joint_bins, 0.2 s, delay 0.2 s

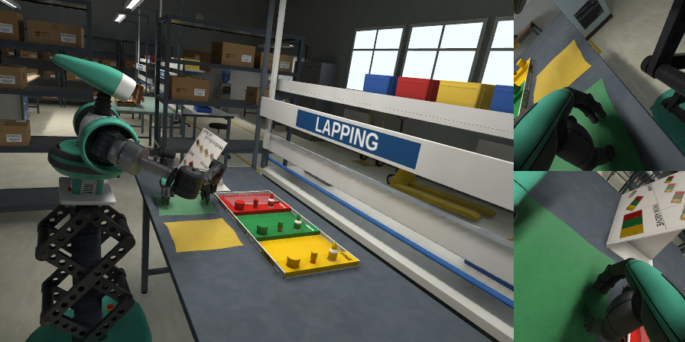R joints 74 38 -80 93 93 -54 -35, 486 -21 873, 0 2 -100, 14 99 2, 41, tips 15 19 124, 23 75 125, 6 75 125, -10 40 66, -21 39 59. L joints 44 45 -60 127 75 -69 -31, 298 9 873, 0 -2 -100, 15 99 -2, 41, tips 15 -19 124, 24 -75 125, 6 -75 125, -10 -40 66, -21 -39 59. Torso joints 263. Base. Camera -117 -1492 1491, 49 83 -27, 87 -48 11

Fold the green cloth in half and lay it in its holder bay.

128 128 128 128 128 128 128 109 128 128 128 128 128 128 128 128 128 128 128 128 128 128 128 128 128 128 128 128 128 128 110 128 128 128 128 128 128 128 128 128 128 128 128 128 128 128 128 128 128 128
